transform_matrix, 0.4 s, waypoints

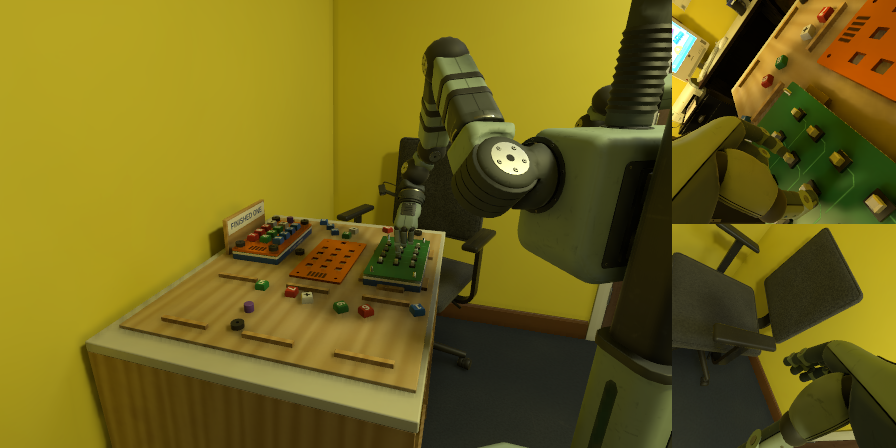R 460 -249 165, 0 0 -100, 100 -10 0, 81, tips 13 -10 103, 18 89 104, 3 90 105, -11 90 102. L 375 229 55, 2 0 -100, 86 -50 1, 26, tips 13 -14 105, 13 -67 105, 5 -38 53, -8 -36 46. Base. Camera -449 585 433, 92 -21 -33, -23 -97 0
right matrix: 0.098 0.995 0.000 0.460 0.995 -0.098 0.003 -0.249 0.003 0.000 -1.000 0.165; gripper: 0.081; thumb: 0.013 -0.010 0.103; index: 0.018 0.089 0.104; middle: 0.003 0.090 0.105; ring: -0.011 0.090 0.102
left matrix: 0.504 0.864 0.015 0.375 0.864 -0.504 -0.001 0.229 0.007 0.014 -1.000 0.055; gripper: 0.026; thumb: 0.013 -0.014 0.105; index: 0.013 -0.067 0.105; middle: 0.005 -0.038 0.053; ring: -0.008 -0.036 0.046
base: 0.000 0.000 0.000

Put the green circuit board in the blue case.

right matrix: 0.098 0.995 0.000 0.460 0.995 -0.098 0.001 -0.249 0.001 0.000 -1.000 0.165
left matrix: 0.504 0.864 0.017 0.375 0.864 -0.504 -0.001 0.232 0.007 0.015 -1.000 0.055; gripper: 0.011; thumb: 0.015 -0.028 0.103; index: 0.013 -0.053 0.103; middle: 0.005 -0.038 0.052
